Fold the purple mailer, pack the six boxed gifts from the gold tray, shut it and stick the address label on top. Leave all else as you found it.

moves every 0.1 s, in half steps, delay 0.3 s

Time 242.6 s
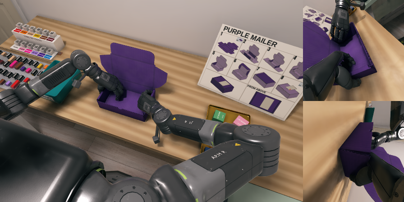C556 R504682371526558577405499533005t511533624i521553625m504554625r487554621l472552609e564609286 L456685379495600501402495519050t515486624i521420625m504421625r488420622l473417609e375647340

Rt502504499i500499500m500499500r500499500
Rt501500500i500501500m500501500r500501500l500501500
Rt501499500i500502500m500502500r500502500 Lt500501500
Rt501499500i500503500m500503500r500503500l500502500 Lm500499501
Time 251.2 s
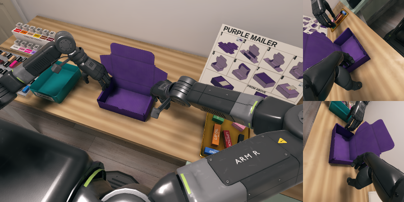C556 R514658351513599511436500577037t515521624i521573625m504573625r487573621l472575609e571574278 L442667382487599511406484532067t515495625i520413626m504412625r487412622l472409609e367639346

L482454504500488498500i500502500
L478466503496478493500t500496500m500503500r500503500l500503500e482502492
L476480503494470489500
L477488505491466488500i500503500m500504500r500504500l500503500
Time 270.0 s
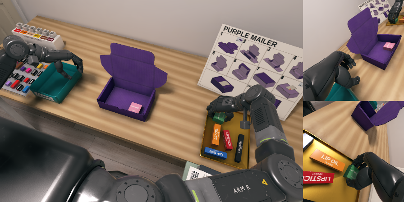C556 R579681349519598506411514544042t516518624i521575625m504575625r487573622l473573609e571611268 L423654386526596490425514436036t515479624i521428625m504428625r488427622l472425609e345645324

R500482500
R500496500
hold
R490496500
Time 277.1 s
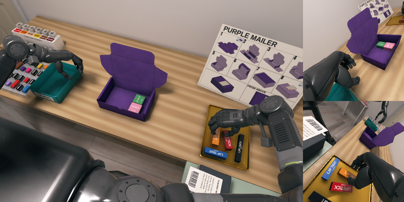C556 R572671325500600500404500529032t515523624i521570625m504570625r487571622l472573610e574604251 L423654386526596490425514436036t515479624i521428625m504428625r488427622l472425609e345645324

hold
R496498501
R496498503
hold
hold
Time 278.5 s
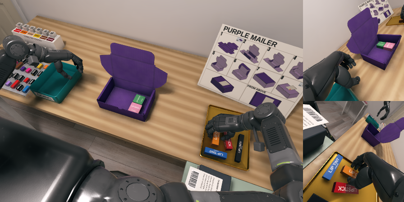C556 R571682325500600500405500531032t515523624i521570625m504570625r487571622l472573610e573608253 L423654386526596490425514436036t515479624i521428625m504428625r488427622l472425609e345645324

R498498500t500507500i500493500m500495500r500495500l500496500
Rt500509500i500491500r500495500l500495500
Rt500503500i500496500m500495500r500495500l500495500
Rt500498500i500501500m500495500r500495500l500495500
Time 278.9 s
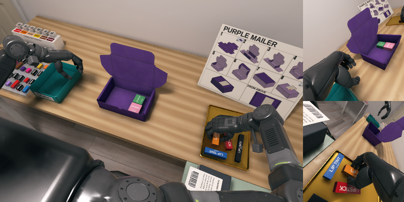C556 R571683325500600500405500531031t515524624i521570625m504569625r487570622l472572610e573609253 L422654386526596490425514436036t515479624i521428625m504428625r488427622l472425609e345645324

Rt501504499i500498499m500499500r500495500l500495500
Rt501512497i500495498m500500499
Rt501517496i500492498m500500499r500499500
R498494500m500498499r500498499
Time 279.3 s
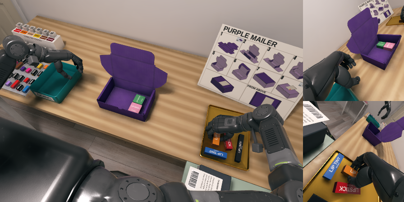C556 R571683325500600500405500531025t515525624i521566625m504564626r487564622l472565610e573609253 L422654386526596490425514436036t515479624i521428625m504428625r488427622l472425609e345645324

R498476500t500514496
R500454500t500513497r501497499
R498432500i499491498
R498422500
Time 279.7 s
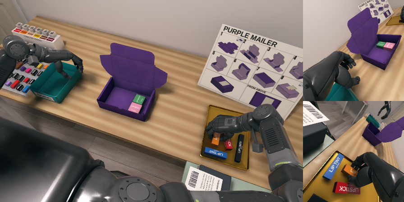C556 R571682325500600500405500531022t516529624i521566625m504565625r487564622l472563610e573609253 L423654386526596490425514436036t515479624i521428625m504428625r488427622l472425609e345645324

R498446500
hold
hold
hold
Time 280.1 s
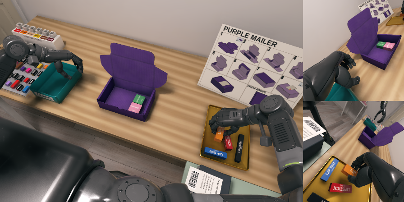C556 R571668325500600500405500531022t516529624i521565625m504565625r488564622l472563610e574604250 L422654386526596490425514436036t515479624i521428625m504428625r488427622l472425609e345645324

Rt499513496r500498499
R492496502
R459492519500500502500
R422488539501502504500e499502516
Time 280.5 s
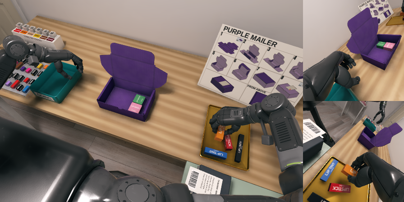C556 R571668325500600500405500531022t516529624i521565625m504565625r488564622l472563610e575603250 L423654386526596490425514436036t515479624i521428625m504428625r488427622l472425609e345645324

R402486549503502505500e499504525
R400484550503500505500e498508529
R402484549504500507500
R404484549504502507500
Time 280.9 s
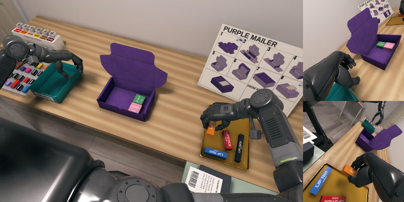C556 R560666330498600500405498532022t515529624i521565625m504565625r487564622l472563610e574604252 L423654386526596490425514436036t515479624i521428625m504428625r488427622l472425609e345645324

R402484549504502507500
R402486547501500506500
R404486547501500506500
R404488547504500507500e483514555
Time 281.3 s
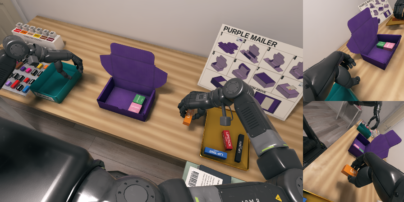C556 R538663341493600502406493532022t515529624i521565625m504565625r487564622l472563610e573606259 L422654386526596490425514436036t515479624i521428625m504428625r488427622l472425609e345645324

R401490545504500507500e481512557
R401492543503502505500
R400494541503502505500
R400494541504500507500t498513496m501498499
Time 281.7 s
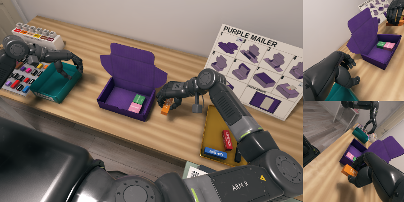C556 R517661351488599503406488532022t515529624i521565625m504565625r487564622l472563610e570611270 L422654386526596490425514436036t515479624i521428625m504428625r488427622l472425609e345645324

R398496542504500507500
R400496541503502505500e458512564
R400496541503502505500e456510562
R402498541504500507500e452512561
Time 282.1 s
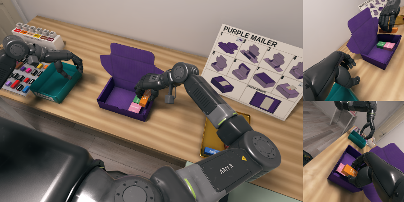C556 R495660360484599505407483532022t514529624i521565625m504565625r487564622l472563610e564615283 L422654386526596490425514436036t515479624i521428625m504428625r488427622l472425609e345645324

R409504535504500507500
R417510532503500505500
R445534520
R473560510502502502500t501513497i500492498
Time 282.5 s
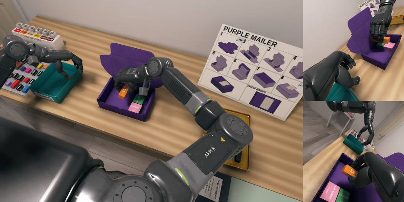C556 R473660369479598506408479532022t514528624i521565625m504565625r487564622l472563610e553618297 L422654386526596490425514436036t515479624i521428625m504428625r488427622l472425609e345645324

R494578501
R502582498
R501564496e484526493
R502540498t500510497i500494498r500498499
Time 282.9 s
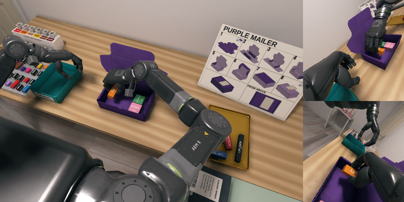C556 R463670374478597507408477533022t514528624i521565625m504565625r487564622l472563610e544623304 L422654386526596490425514436036t515479624i521428625m504428625r488427622l472425609e345645324

R502516500t500503499i500498499m500499500r500499500
Rt500499500i500501500m500501500r500501500l500501500
Rt500499500i500501500m500502500r500502500l500502500
Rt500498500i500502500m500502500r500502500l500503500
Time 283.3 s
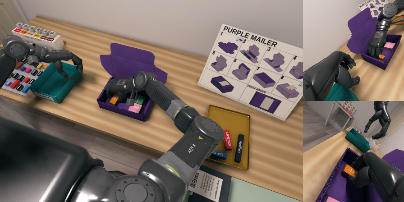C556 R463682374478597508409476533022t514528624i521565625m504565625r487564622l472563610e540629302 L422654386526596490425514436036t515479624i521428625m504428625r488427622l472425609e345645324

Rt500498500i500502500m500503500r500503500l500503500
Rt500497500i500503500m500502500
Rt500498500i500502500m500501500
Rl500501500
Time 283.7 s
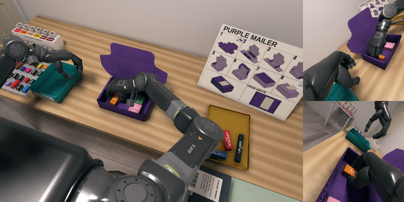C556 R463682373478597508408476533026t514526624i521567625m504567625r487567622l472565610e540630302 L422654386526596490425514436036t515479624i521428625m504428625r488427622l472425609e345645323

hold
hold
hold
hold
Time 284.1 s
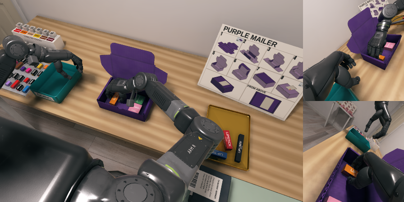C556 R463682373478597508408476533030t514524624i521569625m504569625r487569622l472567610e540630302 L422654386526596490425514436036t515479624i521428625m504428625r488427622l472425609e345645323

R503498495
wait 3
R502452498
R502410498
R509402496500502500500r500502500l500504500
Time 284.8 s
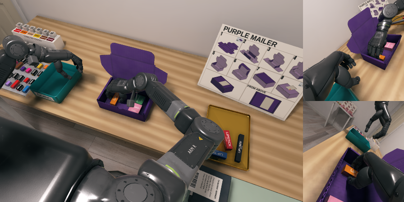C556 R463682373478597508408476533030t514524624i521569625m504569625r487569622l472567610e541630301 L422654386526596490425514436036t515479624i521428625m504428625r488427622l472425609e345645323

R516426490498506500500i500501500m500501500l500506500
R530454486498520500500t501499500e541468481
R539474480500532498500m500502500r500501500
R546488476500536498500
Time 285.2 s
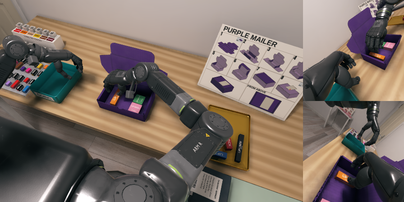C556 R464667373478597508409476534030t514524624i521569625m504569625r487570622l472569610e545624303 L422654386526596490425514436036t515479624i521428625m504428625r488427622l472425609e345645323

R548494476498536498500t500499500i500501500r500501500l500501500
R550498475498538498500
R550498475497538496500t500498500i500501500m500501500r500501500l501501500
R550496475497538496500i500501500
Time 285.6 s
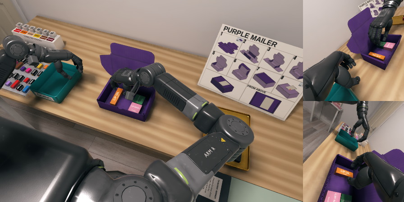C556 R473662369481598512419478554032t515523624i521570625m504571625r487571622l472573610e554618296 L422654386526596490425514436036t515479624i521428625m504428625r488427622l472425609e345645324

R550496477498538498500m500501500r500501500l500501500
R550498477498538498500
R550496477498538498500
R548496478496536499500
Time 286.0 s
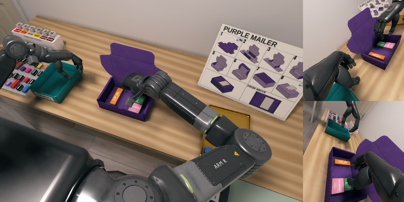C556 R484661364487598515437480575035t515522624i521572625m504572625r487572622l473574610e561617286 L422654386526596490425514436036t515479624i521428625m504428625r488427622l472425609e345645324

R548498478496536499500
R550498477498538498500
R550496477498538498500
R550496477496538499500
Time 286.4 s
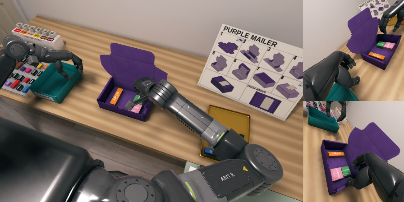C556 R495661360492598515460483590036t515522624i521572625m504572625r487572622l472574610e565619277 L422654386526596490425514436036t515479624i521428625m504428625r488427622l472425609e345645324

R549498480496536499500
R549498480496536499500
R549498480496538499500
R550498477496538499500e506492482
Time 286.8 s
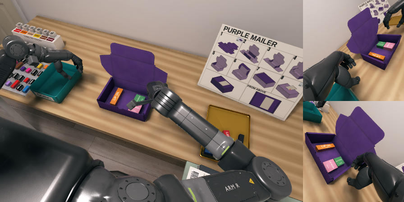C556 R506661355497599515487485598036t515521624i521572625m504572625r487572622l472574610e567620269 L422654386526596490425514436036t515479624i521428625m504428625r488427622l472425609e345645324

R551500479498536498500
R551500479498538500500
R549500480496538501500
R551500479496536501500
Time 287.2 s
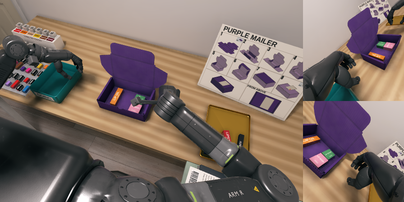C556 R517660351502599512514488598036t515521624i521572625m504572625r487572622l472574610e568619264 L422654386526596490425514436036t515479624i521428625m504428625r488427622l472425609e345645324

R551500479496536501500
R551500479496538501500
R551500479496538501500
R551500479496538501500
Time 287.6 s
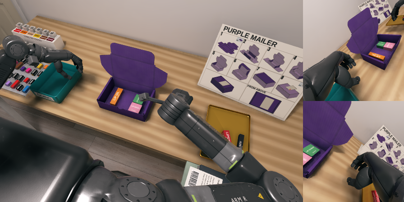C556 R528661347504599509541490591036t515521624i521572625m504572625r487572622l472574610e569618260 L422654386526596490425514436036t515479624i521428625m504428625r488427622l472425609e345645324

R551500481498536500500
R551500479498538500500e505490493
R551500479498538500500
R551500481496536503500
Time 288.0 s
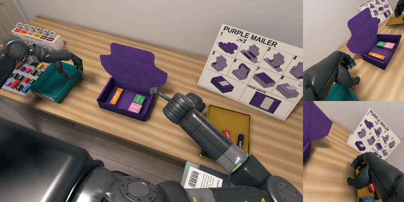C556 R539661342505600506565493576036t515521624i521572625m504572625r487572622l472574610e570618258 L422654386526596490425514436036t515479624i521428625m504428625r488427622l472425609e345645324

R551500479496536503500
R551500479498538502500
R549500480500538502500
R551500479498538502500
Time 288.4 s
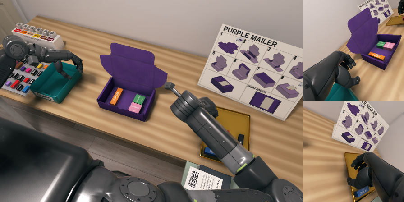C556 R551661338504600503584495555036t515521624i521572625m504572625r487572622l472574610e570616256 L422654386526596490425514436036t515479624i521428625m504428625r488427622l472425609e345645324

R551500479498538502500
R551500479498536502500
R551500479498536502500
R551506479498536502500
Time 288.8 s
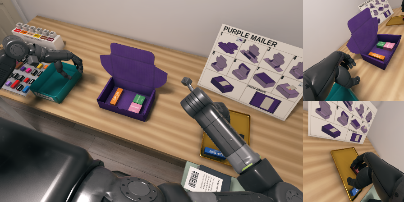C556 R562662334503600501596497529036t515521624i521572625m504572625r487572622l472574610e571615254 L422654386526596490425514436036t515479624i521428625m504428625r488427622l472425609e345645324

R551514479498532502500e503494495
R558538475498520502500e504490481
R562552475500508500500
R541538481
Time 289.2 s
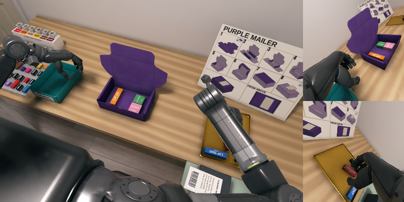C556 R573663329501600500600499502036t515521624i521572625m504572625r487572622l472574610e571615253 L422654386526596490425514436036t515479624i521428625m504428625r488427622l472425609e345645324

R513512493
R500498500
hold
hold
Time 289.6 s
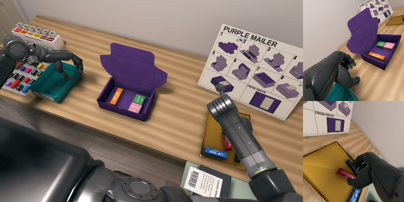C556 R583671325500600500600500496036t515521624i521572625m504572625r487573622l472574610e572614249 L423654386526596490425514436036t515479624i521428625m504428625r488427622l472425609e345645324

hold
R498498500
R496500503
hold
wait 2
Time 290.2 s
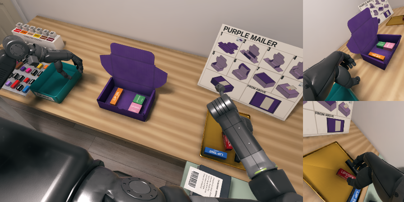C556 R583671325500600500600500496036t515521624i521572625m504572625r487573622l472574610e572614249 L422654386526596490425514436036t515479624i521428625m504428625r488427622l472425609e345645324

R500522498500498500500
R498548498
R498556498
R498548500
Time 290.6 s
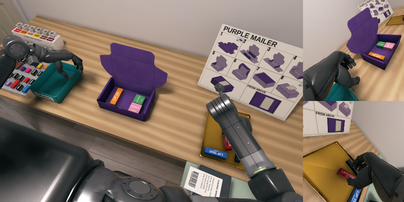C556 R583672326500600500600500496036t515521624i521572625m504572625r487573622l472574610e571614249 L422654386526596490425514436036t515479624i521428625m504428625r488427622l472425609e345645324

R500528500
hold
hold
Rt500503500i500497500m500498500r500496499l500498500
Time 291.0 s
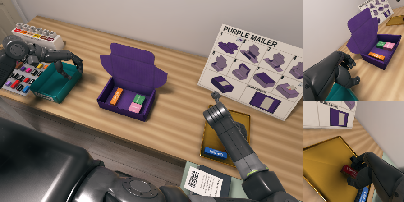C556 R583683325500600500600500497036t515521624i521572625m504572625r487573622l472574610e570618250 L422654386526596490425514436036t515479624i521428625m504428625r488427622l472425609e345645324

Rt500508500i500491500m500492500r500490499l500493500
Rt500507500i500493500m500494500r500494500l500494500
Rt500505499i500498499m500499499r500495500l500494500
Rt500500501i500498500m500499500l500498500
Rt500498500i500499500m500496500r500496500l500495500
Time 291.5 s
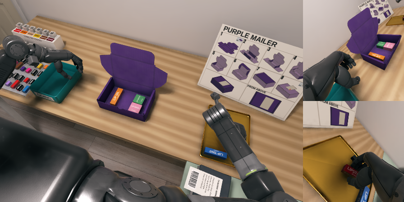C556 R583683325500600500600500497030t515524624i521569626m504570625r487569621l472572610e570618250 L422654386526596490425514436036t515479624i521428625m504428625r488427622l472425609e345645324

R500496500i500501500m500496500
R500478500m500496500
R498454500t500505499i500498499m500501500
R498430500t501511498i500494499m500499500
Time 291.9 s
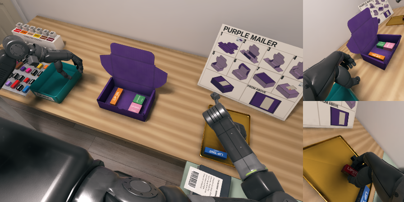C556 R583683325500600500600500497024t515527625i521565626m504566625r487564622l472566610e570618250 L422654386526596490425514436036t515479624i521428625m504428625r488427622l472425609e345645324

R500424500t501515496i499491498m500499499
R500448500t501513497m500498499
Rt499498502i500500501m500498500
Rt499494502i500504501m500500501
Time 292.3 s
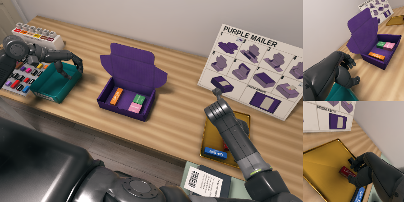C556 R583675325500600500600500497019t515530624i521564625m504563625r487561622l472563610e571615249 L422654386526596490425514436036t515479624i521428625m504428625r488427622l472425609e345645324

R500498500t500499500i500500501m500498500
R496498501500496500500t500497501i500502501m500501501
R477496509500484500500t500503500i500499500m500499500
R459494517500470500500t501507499i500497499m500499500
